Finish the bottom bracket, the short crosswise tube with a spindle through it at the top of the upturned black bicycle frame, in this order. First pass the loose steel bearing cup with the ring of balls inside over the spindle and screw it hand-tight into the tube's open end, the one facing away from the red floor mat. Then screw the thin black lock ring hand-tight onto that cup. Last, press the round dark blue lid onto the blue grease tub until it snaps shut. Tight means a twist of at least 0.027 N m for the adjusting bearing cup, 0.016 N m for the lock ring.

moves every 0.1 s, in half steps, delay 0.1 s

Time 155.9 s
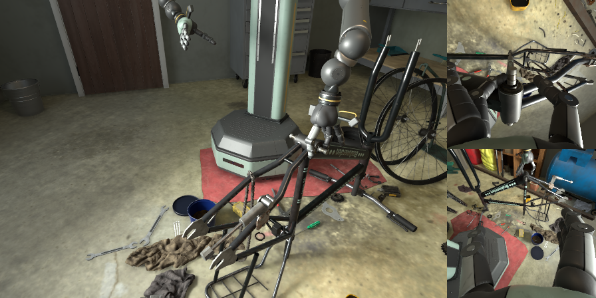C531 R471556570556547432428487432126t500425645i523574647m500574647r477574647e428509694 L569611433491598485424483437044t500530645i523397629m500468647r477399630e603510506

Lm500508499
L494500504m500509499
L515506521
L544514543
L542506541m500505499
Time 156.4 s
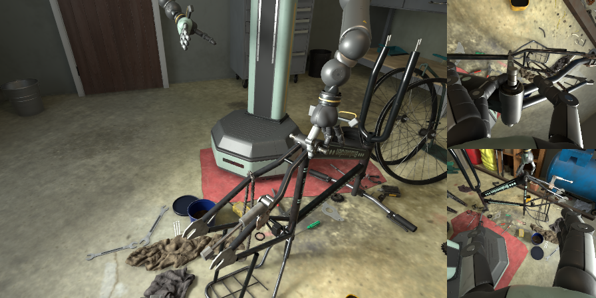C531 R471556570556547432428487432126t500425645i523574647m500574647r477574647e428509694 L570611434491598485424483437039t500530645i523397629m500473647r477399630e606511507

L521488517m500498500
L506478506m500495500
L504472504t500494499m500494501e512496505
L511470511t500493499
L519474517t500492498
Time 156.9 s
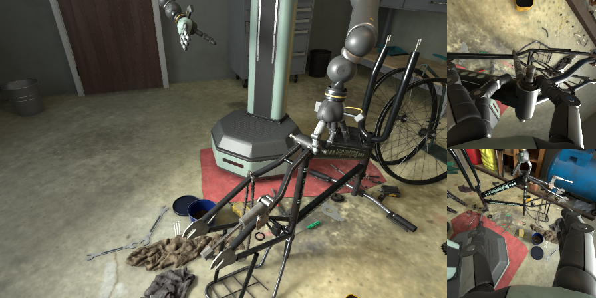C531 R471556570556547432428487432126t500425645i523574647m500574647r477574647e428509694 L575609438490598485424483437045t500536646i523397629m500473646r477399630e615510510

L488476493t500491498
L444480459t500491498
L444490457t500497500
L479508485t500501501
L500520502t500503501m500506499
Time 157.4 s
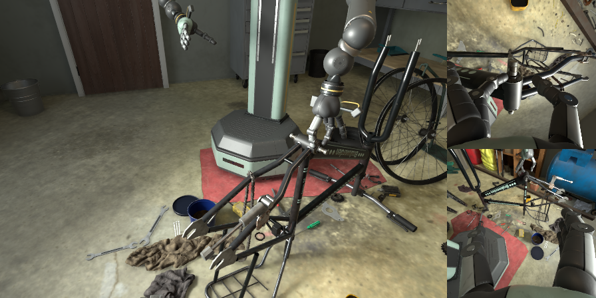C531 R471556570556547432428487432126t500425645i523574647m500574647r477574647e428509694 L569604433490598485424483437044t500527644i523397629m500466647r477399630e608509506

L500526502m500508499
L494528500t500502500
L488526497m500509499
L490516497m500510499
Lm500509499
